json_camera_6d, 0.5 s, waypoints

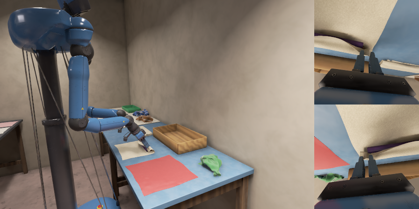R -73 283 1225, 52 79 33, -41 -11 91, 16. L -159 252 1426, 52 78 34, -40 -12 91, 17. Base. Camera 541, -4 -98 -17
{"right": {"position": [-0.073, 0.283, 1.225], "rotation": [-0.751, 0.607, -0.259, -0.406, -0.115, 0.907], "gripper": 0.016}, "left": {"position": [-0.159, 0.252, 1.426], "rotation": [-0.751, 0.610, -0.252, -0.403, -0.121, 0.907], "gripper": 0.017}, "base": [0.000, 0.000, 0.000]}

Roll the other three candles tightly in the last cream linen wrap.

{"right": {"position": [-0.089, 0.284, 1.216], "rotation": [-0.824, 0.479, -0.301, -0.402, -0.122, 0.907], "gripper": 0.021}, "left": {"position": [-0.178, 0.252, 1.421], "rotation": [-0.823, 0.481, -0.302, -0.406, -0.127, 0.905], "gripper": 0.021}, "base": [0.000, 0.000, 0.000]}
